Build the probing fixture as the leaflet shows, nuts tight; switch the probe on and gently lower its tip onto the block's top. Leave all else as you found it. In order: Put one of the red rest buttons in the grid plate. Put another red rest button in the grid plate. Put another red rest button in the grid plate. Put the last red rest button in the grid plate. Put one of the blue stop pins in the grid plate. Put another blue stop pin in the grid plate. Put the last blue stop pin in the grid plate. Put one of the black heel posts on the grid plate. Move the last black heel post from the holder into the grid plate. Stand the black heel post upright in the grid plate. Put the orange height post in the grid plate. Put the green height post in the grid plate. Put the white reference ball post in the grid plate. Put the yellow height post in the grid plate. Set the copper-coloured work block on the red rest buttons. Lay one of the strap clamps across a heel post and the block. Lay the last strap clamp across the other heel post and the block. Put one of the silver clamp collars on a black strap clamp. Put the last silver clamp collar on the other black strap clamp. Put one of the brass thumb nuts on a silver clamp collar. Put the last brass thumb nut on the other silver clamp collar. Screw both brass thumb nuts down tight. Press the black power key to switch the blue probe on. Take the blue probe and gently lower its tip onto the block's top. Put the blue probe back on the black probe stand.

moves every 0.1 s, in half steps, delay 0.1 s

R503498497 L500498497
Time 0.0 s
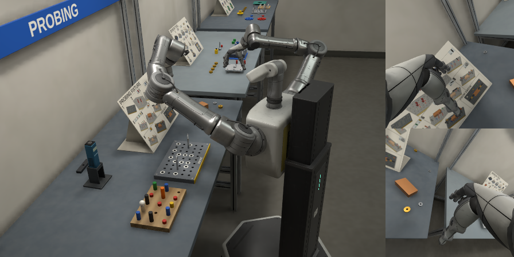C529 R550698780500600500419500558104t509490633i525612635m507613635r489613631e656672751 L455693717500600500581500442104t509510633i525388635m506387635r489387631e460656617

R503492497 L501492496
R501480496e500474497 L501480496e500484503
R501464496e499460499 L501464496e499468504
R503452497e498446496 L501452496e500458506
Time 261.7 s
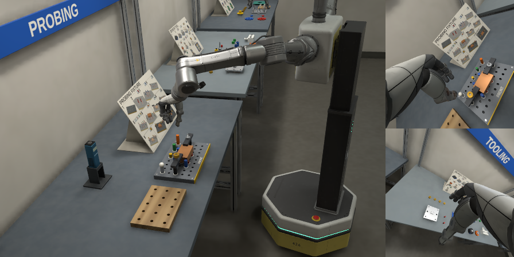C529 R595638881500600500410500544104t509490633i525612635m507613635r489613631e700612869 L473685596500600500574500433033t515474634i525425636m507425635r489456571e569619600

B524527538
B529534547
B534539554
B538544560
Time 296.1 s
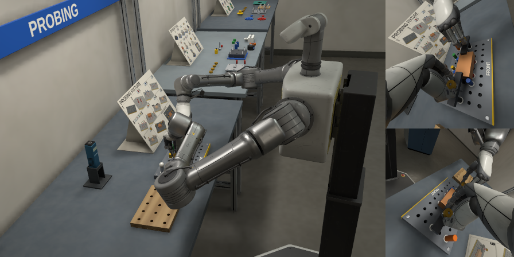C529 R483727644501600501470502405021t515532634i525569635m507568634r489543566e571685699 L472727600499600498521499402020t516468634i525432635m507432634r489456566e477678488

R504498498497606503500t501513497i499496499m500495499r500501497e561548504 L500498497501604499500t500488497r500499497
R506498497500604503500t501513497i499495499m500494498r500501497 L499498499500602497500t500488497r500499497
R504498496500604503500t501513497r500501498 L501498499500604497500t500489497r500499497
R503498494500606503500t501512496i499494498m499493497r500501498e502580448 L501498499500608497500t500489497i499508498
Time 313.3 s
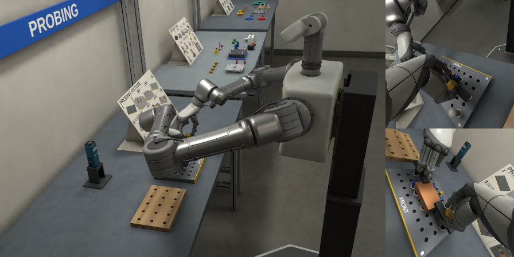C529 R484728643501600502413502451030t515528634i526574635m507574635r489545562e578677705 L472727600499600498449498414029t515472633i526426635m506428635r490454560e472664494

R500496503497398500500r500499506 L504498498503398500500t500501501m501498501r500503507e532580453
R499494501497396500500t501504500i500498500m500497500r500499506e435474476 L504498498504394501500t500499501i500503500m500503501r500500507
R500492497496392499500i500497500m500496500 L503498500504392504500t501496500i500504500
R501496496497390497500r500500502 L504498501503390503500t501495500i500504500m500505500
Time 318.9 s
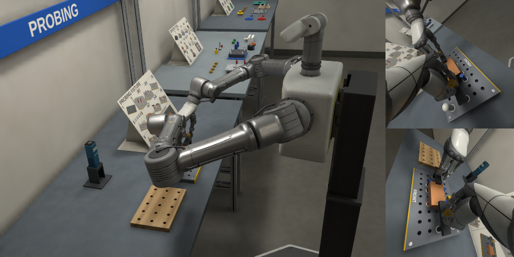C529 R484727644500600500419500441018t516532634i526566635m506567635r489545561e578674706 L471727600499600500460500409016t516466634i526430636m506437634r489455561e472665493

R501498499501506501500t501513496i499495498m500494497r500501500 L511496497499508499500t500487496i499509497m500502499
R503498497501498501500t500502500i499500500m500499500r500500501 L511498497500498500500t500499500i500501500m499500500r500501501
R504498498500496500500t500500499m499500500r500499501 L511498497500496500500t500501500i500499500m500499500
Rt500500499i499501500m499501500 Lm500499500
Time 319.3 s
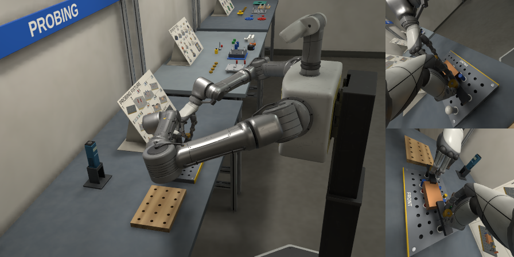C529 R484727644500600500416500446020t515531634i526566635m507568635r489546561e579674706 L471727601499600500455500411018t516468634i526430636m505436634r489455561e472665493

Ri500501500 Lt500499499i500498500m500499500
Rt500499500m500501499 Lt500499499i500498500m500499499
Rt499496501i500504500m500504500 Lt500502499i500495500m500496499
R501498499t499494501i500508500m501507500r500499505 Lt499505500i500495500m501490500r500501504
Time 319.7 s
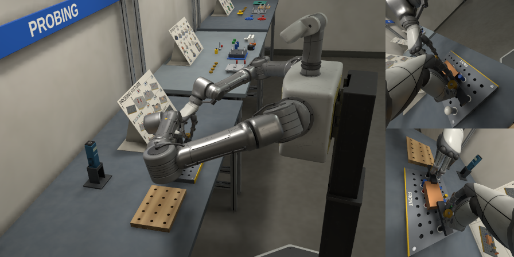C529 R484727644500600500416500445023t515530634i526568635m506570635r489545561e579674706 L472727600500600500455500411023t515470634i526428636m505434634r489455561e472665493

Rt499496500i499509500r500499506 Lt499506500i500497500m501489501r500501506
Rt500499500i500504500m501502500r500499506 Lt499503501m501493502r500501506
Rr500500505 L501498499i500501500m501499501r500500506
Rr500500504 Lt500499500
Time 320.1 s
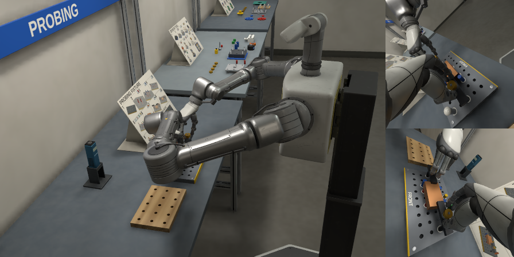C529 R484727644500600500416500445034t514526634i526576635m507576635r489544568e579674706 L472727600500600500455500411035t514475634i526424636m507423635r489457568e472665493

Ri500499500
R501498499500486500500 L501498499500486500500r500500501
R501498499500456500500 L501498499500456500500
R503498500500434500500 L503500497500434500500
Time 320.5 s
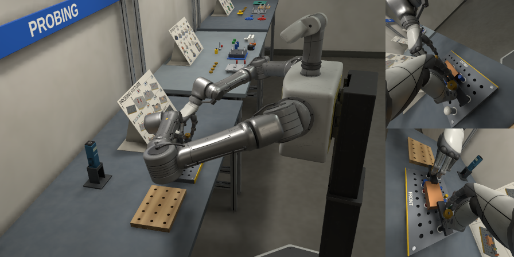C529 R484727644500600500422500438033t515526634i526575635m507575635r489544571e577671706 L472727600500600500463500407033t515474634i526425636m507425635r489457571e473666491

R501496499500428500500e455474487 L503500497501426501500
R501496499500426500500t501504500i500498500m500497500 L503498500501426501500t500498500i500504500m500503500
R501498499500424500500t501507500i500494500m500494500 L503498500501426501500t501494500i500506500m500507500
R501498499500440500500t501505500i500491500m500491500 L503498500501440501500t501491500i500506499m500509500
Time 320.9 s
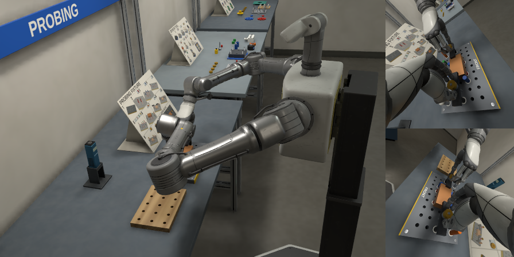C529 R484727644499600500466500406030t515528634i526574635m507574635r489544571e568667703 L472727600500600499517499401031t515473634i526427636m507426635r489457571e476676487

R501496499499470499500t501505500i500496500m500495500 L501498499501468501500t501494500i500507499m500505500
R501496499500492497500t500499500i500495500m500495500 L503498500t500501500i500503500
Rt501508498i499498499m500497498 Lt501487496i499507498m499506497r500500499
Rt502524492i498490497m499490495r500500498 Lt503473490i498512496m499512494r500500497
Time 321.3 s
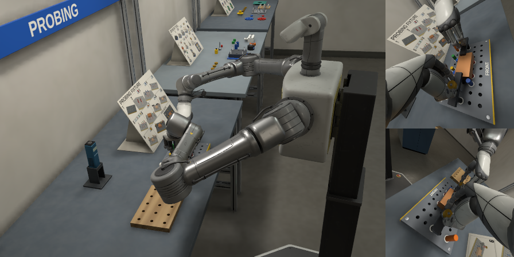C529 R484727644500600499486499401022t515530635i526567635m507568636r489544571e565667701 L472727600500600500537500407022t515470634i526432636m507432636r489457571e478680488

R503498500t504538484i497485494m499484492r500500497 Lt503471489i498513495m499513494
R503498500500510500500t504536485i498485494r500500497 L501498499500512500500t503471489i498514495m499513494r500500497
R503498497500534500500t504535485i498484494r500500497 L503498500500534500500t503468487i497516494m499515493r500500497
R503498497501552501500t503534486r500500497 L503498500500550500500t504465485i496517494m499516493r500500497
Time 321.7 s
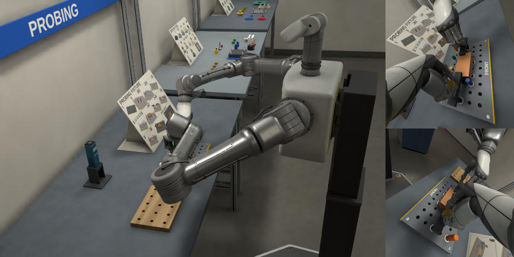C529 R484727644500600500479500402017t516533634i526566635m506567635r489544568e567667703 L472727600500600500530500405017t516467633i526433635m506433634r489457568e477677487

R503498497500556500500t502526490i497489496m500489495r500500497 L501498501500556500500t504463483i496518493m500517492r500500497
R501498499499556501500t502528489m499488494r500501497 L500498500500558500500t504465484m500515493r500499497
R501498499499558501500t503529488m499487494r500501497 L500498500500558500500t503466485i498518493r500499497
R501498499499560501500t503530488r500501497 L500498500500558500500t503468487m500514494r500499497
